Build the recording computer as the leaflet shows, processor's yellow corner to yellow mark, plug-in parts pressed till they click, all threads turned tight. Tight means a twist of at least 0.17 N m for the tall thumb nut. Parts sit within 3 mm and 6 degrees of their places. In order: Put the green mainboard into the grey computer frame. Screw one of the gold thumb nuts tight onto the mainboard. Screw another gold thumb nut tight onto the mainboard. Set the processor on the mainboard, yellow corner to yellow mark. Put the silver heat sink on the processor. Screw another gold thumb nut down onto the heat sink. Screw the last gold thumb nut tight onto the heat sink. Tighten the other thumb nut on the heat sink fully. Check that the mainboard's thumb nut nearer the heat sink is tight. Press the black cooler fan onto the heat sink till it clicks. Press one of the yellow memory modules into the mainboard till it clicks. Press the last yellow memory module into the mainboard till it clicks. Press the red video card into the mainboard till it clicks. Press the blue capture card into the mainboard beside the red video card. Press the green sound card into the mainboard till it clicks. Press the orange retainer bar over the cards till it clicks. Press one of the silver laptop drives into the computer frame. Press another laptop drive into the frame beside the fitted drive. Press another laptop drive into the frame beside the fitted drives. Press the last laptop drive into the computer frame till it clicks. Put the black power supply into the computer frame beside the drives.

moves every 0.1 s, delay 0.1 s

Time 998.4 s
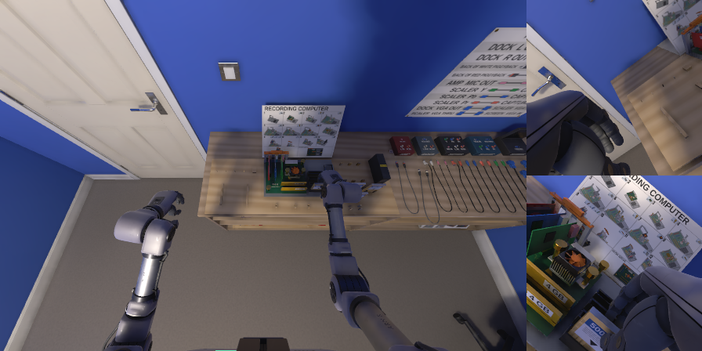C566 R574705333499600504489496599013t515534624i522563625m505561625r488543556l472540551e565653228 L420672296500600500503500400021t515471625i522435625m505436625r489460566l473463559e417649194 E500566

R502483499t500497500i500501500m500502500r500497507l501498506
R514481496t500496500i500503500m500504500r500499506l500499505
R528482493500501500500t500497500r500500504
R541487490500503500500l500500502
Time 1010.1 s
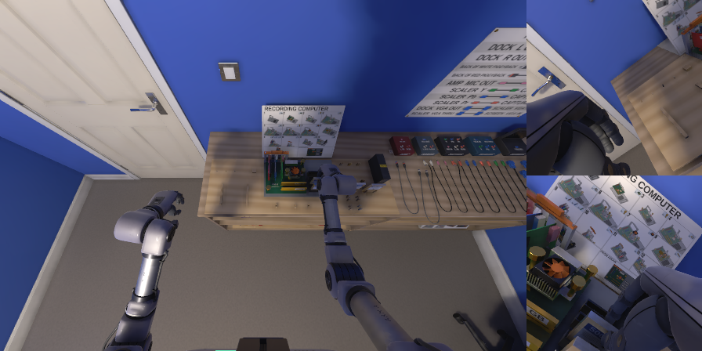C566 R574705341498600504500496600006t514535625i521556626m505556625r488543556l472540551e562651236 L420672296500600500503500400021t515471625i522435625m505436625r489460566l473463559e417649194 E500566

Rm500501500
Rt500498500i500503500m500503500
Rt500496500i501506499m500505500r500499503l500499502
R500500501t501497500i500505499r500499505l500499504
R500500501t501499500i500502499m500501500r500499505l500499504
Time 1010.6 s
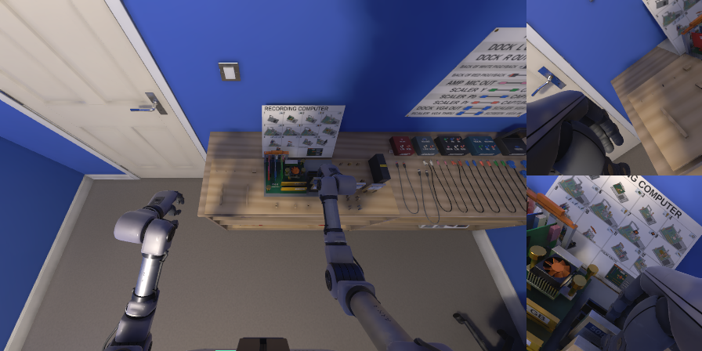C566 R574705341498600504500496600012t514533624i522560626m505560625r488543557l472540551e562651236 L420672296500600500503500400021t515471625i522435625m505436625r489460566l473463559e417649194 E500566

R500498500r500499505l500499505
R500491499t500501500i500499500r500499505l500499504
R503483500t500498500i500503500m500503500r500499504l500499504
R514480499l500499502
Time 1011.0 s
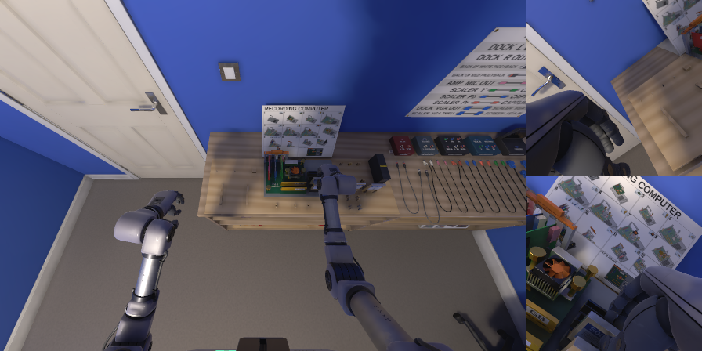C566 R574704341498600504500496600014t515532624i522562625m505561625r489541564l473538557e562651236 L420672296500600500503500400021t515471625i522435625m505436625r489460566l473463559e417649194 E500566

R528482496
R541487493
R549491493
R552493492500500499500
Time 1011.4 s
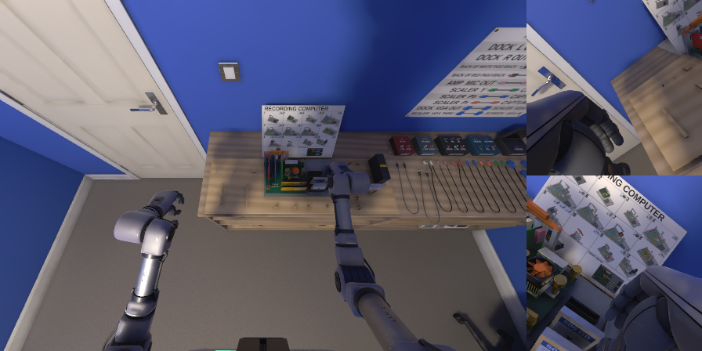C566 R584697340498600504500496600020t515530624i522565625m505564625r489540566l473538559e571651234 L420672296500600500503500400021t515471625i522435625m505436625r489460566l473463559e417649194 E500566

R553493492
R552493492
R551494493
R544498493
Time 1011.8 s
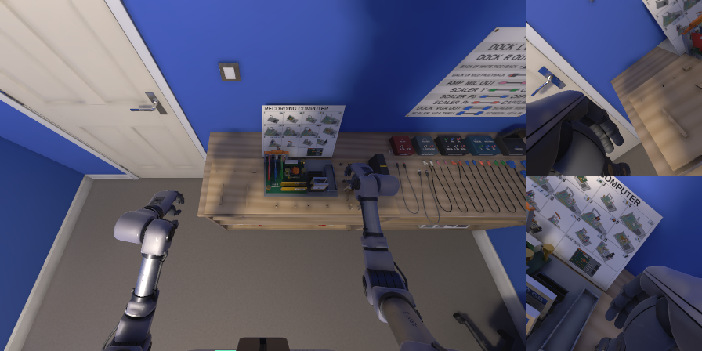C566 R606694336499600504500496600020t515530624i522565625m505564625r489540566l473538559e589646232 L420672296500600500503500400021t515471625i522435625m505436625r489460566l473463559e417649194 E500566

R536503494
R522509496
R508511499
R500509500
